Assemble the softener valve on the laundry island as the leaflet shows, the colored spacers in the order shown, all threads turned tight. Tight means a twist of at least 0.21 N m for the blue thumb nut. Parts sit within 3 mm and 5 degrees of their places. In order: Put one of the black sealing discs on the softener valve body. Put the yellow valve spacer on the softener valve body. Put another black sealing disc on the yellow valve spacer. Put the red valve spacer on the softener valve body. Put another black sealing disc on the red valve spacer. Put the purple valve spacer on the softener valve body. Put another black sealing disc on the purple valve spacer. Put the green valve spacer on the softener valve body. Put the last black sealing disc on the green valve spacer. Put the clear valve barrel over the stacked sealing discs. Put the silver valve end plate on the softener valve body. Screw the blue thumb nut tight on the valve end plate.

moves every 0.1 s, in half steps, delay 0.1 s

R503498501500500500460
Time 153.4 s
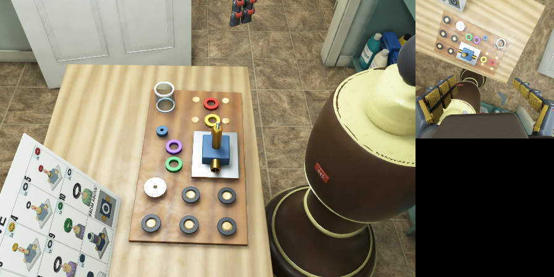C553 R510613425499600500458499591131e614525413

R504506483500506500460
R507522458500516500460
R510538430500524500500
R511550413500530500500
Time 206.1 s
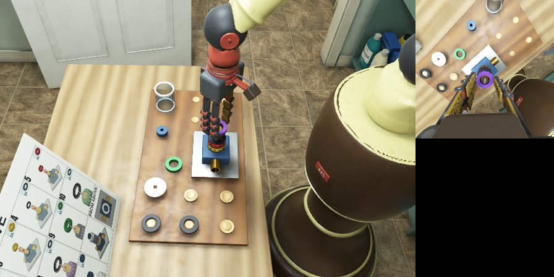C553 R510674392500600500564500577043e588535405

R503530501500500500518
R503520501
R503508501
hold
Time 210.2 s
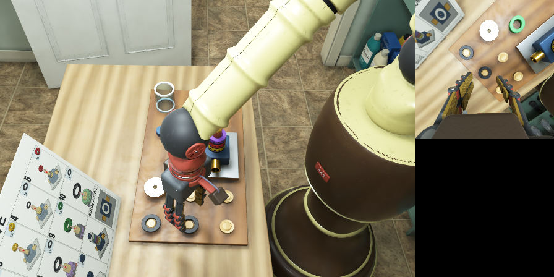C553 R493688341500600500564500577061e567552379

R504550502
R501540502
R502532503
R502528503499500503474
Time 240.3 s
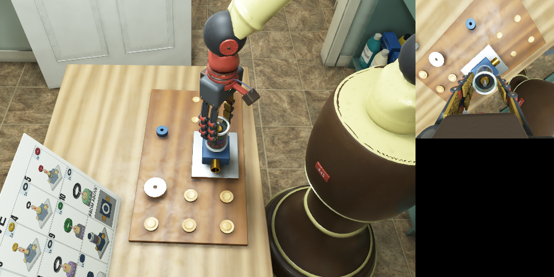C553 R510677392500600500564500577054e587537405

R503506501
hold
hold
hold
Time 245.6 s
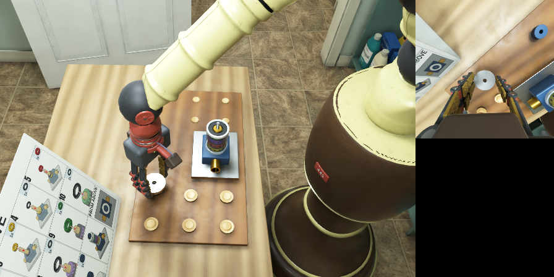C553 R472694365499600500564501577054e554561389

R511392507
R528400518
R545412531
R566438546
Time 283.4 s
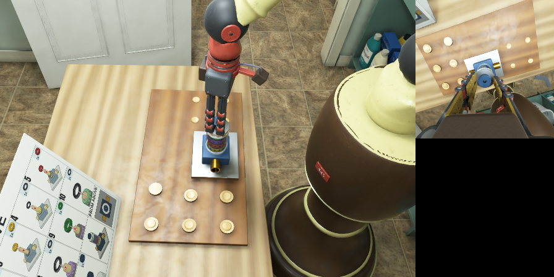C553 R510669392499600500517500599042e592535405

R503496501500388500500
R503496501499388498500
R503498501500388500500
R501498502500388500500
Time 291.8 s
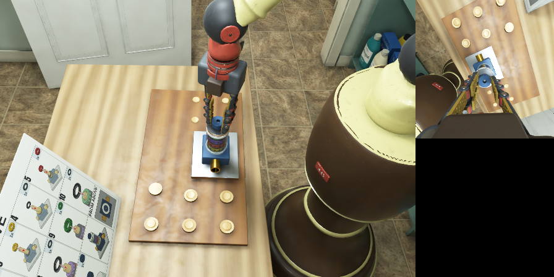C553 R510669392500600500407500538029e592535405

R501496502500542500500
R501496502500582500500
R501496502500602500500
R501496502500604500500
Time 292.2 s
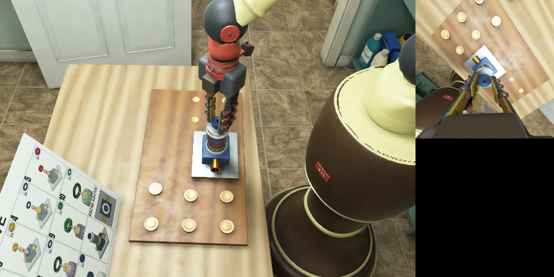C553 R510669392500600500429500570029e592535405

R501496502500604500500
R501496502500606500500
R500496500502606499500
R500496500502604499500
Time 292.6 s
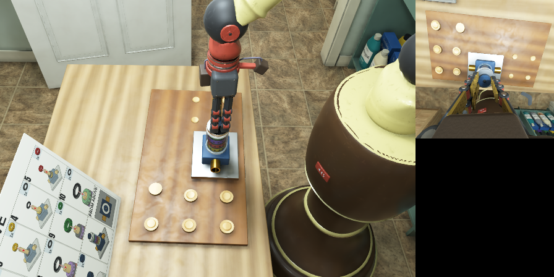C553 R510669392500600499498501600029e592535406

R501496502503604501500
R501496502503606501500
R499496503503606501500
R499496503502604499500
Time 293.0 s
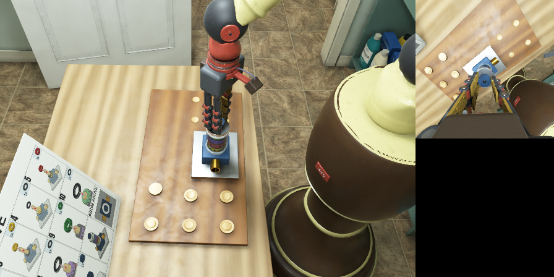C553 R510669392500600499569501573029e592535406

R499496503502604499500
R499496503502600499500
R499496503502578499500
R501498502500484500500
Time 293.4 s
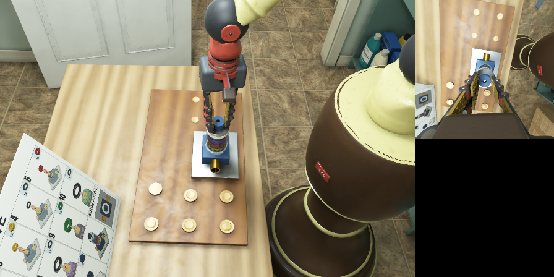C553 R510669392499600499600501509029e592535406

hold
hold
hold
hold
R501498502500516500500
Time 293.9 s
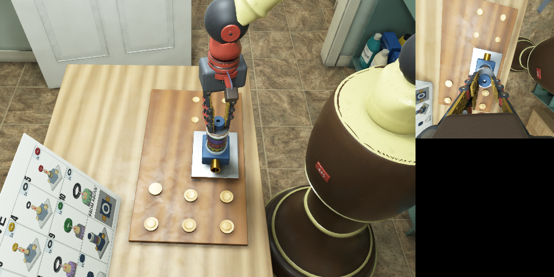C553 R510669392499600499597501522029e592535406

R501498502502536499500
R501498502502544499500
R502498503502542499500
R502498503502536499500
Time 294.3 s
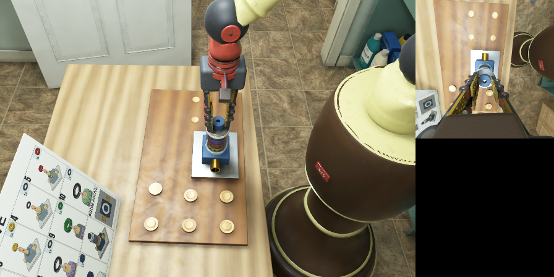C553 R510669392499600500600501503029e592535405

R502498503502528499500
R502498503500516500500
hold
hold
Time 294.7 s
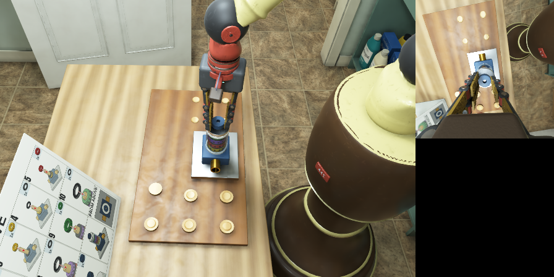C553 R510669392499600500599501485029e592535405

R502498503500502500514
hold
hold
hold
hold
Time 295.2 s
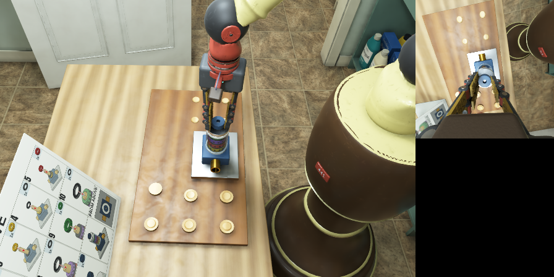C553 R510669392499600500599501484033e592535405

hold
R502492499500500500540
R502474499500500500540
R503450501500500500540
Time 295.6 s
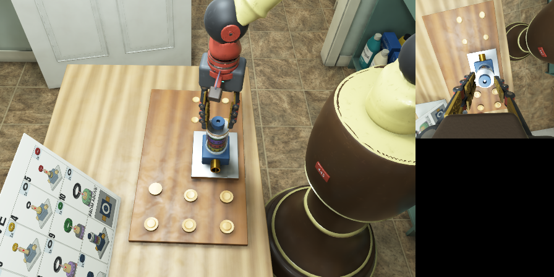C553 R510669392500600500599500484050e592535405

R508428502500500500536
R515414505
R530414507
R546420509
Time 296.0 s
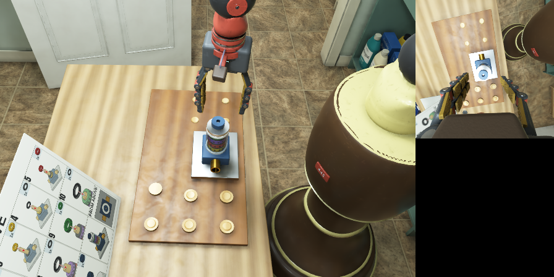C553 R512654393499600500599501483084e600531407

R559430511
R564438512
R553452509
R538468507
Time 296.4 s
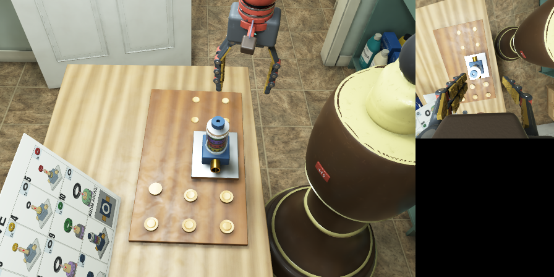C553 R524640395498600500599502483090e617527409

R519484504
hold
hold
hold
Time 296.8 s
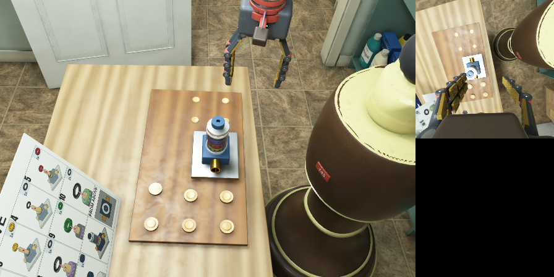C553 R527637396499600500599501483090e623526410

R504496502
hold
R504496502
hold
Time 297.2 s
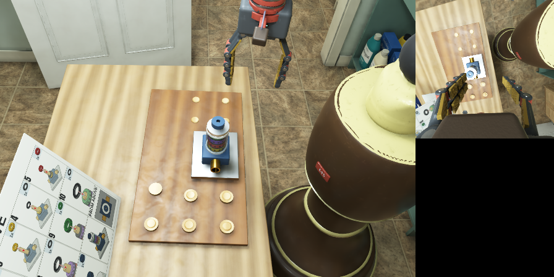C553 R527637396499600500599501484090e623526410

R502496503
hold
hold
hold
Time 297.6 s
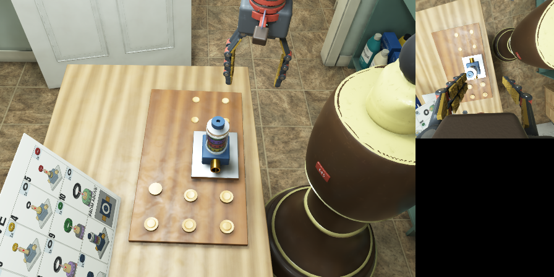C553 R527637396499600500599500484090e623526410

hold
hold
hold
hold
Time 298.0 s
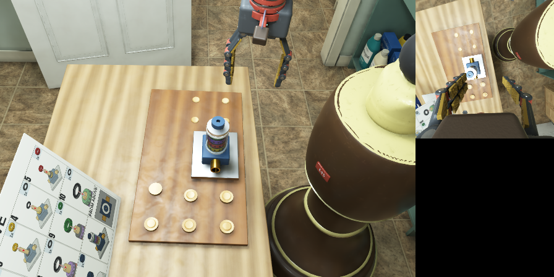C553 R527637396499600500599500484090e623526410

done
